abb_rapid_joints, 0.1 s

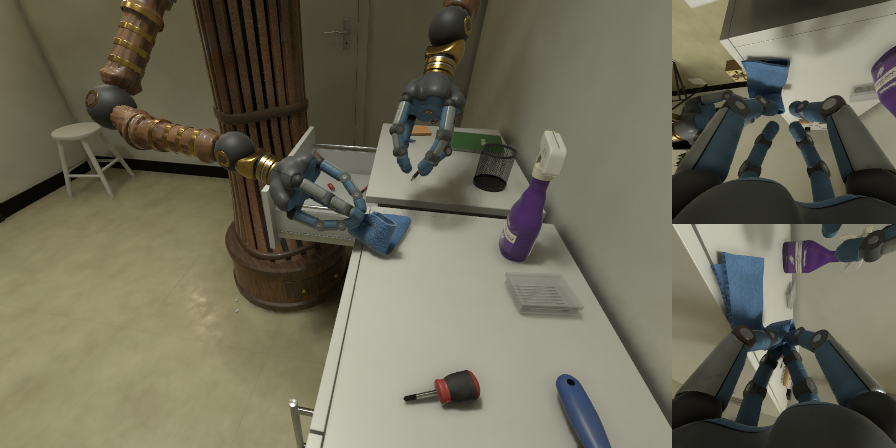R joints 80 40 -105 103 39 -15 45, 782 -192 875, 84 48 -26, 52 -53 67, 1, tips 0 -15 178, 12 2 179, -2 6 182, -13 0 179. L joints 26 100 -123 96 79 -17 -22, 780 -41 936, 35 -54 -77, 30 84 -45, 28, tips 0 24 179, 24 0 179, 0 -24 179, -24 0 179. Torso joints 352. Camera 1188 -504 1223, -67 45 -59, 56 83 -1
T_ROB_R: MoveAbsJ [79.5,40.3,-104.8,102.6,39.4,-15.2,45.2], vmax, fine, tool0;
T_ROB_R: g_MoveTo 1.4;
T_ROB_R: Set_thumb [0.0,-15.0,178.4];
T_ROB_R: Set_index [12.1,2.2,178.9];
T_ROB_R: Set_middle [-1.8,6.0,181.9];
T_ROB_R: Set_ring [-12.9,0.3,179.3];
T_ROB_L: MoveAbsJ [26.4,99.5,-123.3,96.5,79.2,-17.2,-22.1], vmax, fine, tool0;
T_ROB_L: g_MoveTo 28.1;
T_ROB_L: Set_thumb [0.0,23.8,178.5];
T_ROB_L: Set_index [24.1,-0.2,178.6];
T_ROB_L: Set_middle [0.4,-23.9,179.4];
T_ROB_L: Set_ring [-24.4,0.3,179.0];
Set_torso [352.1];

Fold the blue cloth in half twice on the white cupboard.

T_ROB_R: MoveAbsJ [79.4,40.4,-105.5,103.8,34.6,-16.5,41.7], vmax, fine, tool0;
T_ROB_R: g_MoveTo 0.0;
T_ROB_R: Set_thumb [0.0,15.3,156.7];
T_ROB_R: Set_index [-31.0,0.2,142.0];
T_ROB_R: Set_middle [0.2,-44.2,139.5];
T_ROB_R: Set_ring [30.5,0.2,142.3];
T_ROB_L: MoveAbsJ [26.8,99.8,-123.2,96.8,80.3,-17.1,-23.2], vmax, fine, tool0;
T_ROB_L: g_MoveTo 27.8;
T_ROB_L: Set_index [24.4,0.4,179.3];
T_ROB_L: Set_middle [0.3,-24.3,179.5];
T_ROB_L: Set_ring [-24.3,0.3,179.0];
